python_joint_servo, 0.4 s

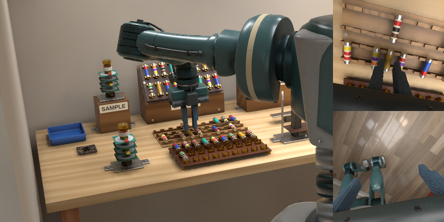R joints -6 118 27 128 124 -87 46, 306 -295 289, 0 0 -100, 0 -100 0, 110. L joints 15 94 -37 92 94 -68 -136, 341 558 43, 0 -1 -100, 70 -71 1, 17. Torso joints 373. Base. Camera -1017 -179 648, 81 48 -34, 49 -87 -7
right.servo_j([-0.109, 2.064, 0.477, 2.236, 2.165, -1.521, 0.797])
right.gripper.move(0.110)
left.servo_j([0.259, 1.645, -0.643, 1.610, 1.643, -1.184, -2.373])
left.gripper.move(0.017)
torso.move(0.373)
base.move(0.000, 0.000, 0.000)

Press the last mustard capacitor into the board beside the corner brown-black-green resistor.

left.servo_j([0.243, 1.604, -0.655, 1.587, 1.611, -1.157, -2.372])
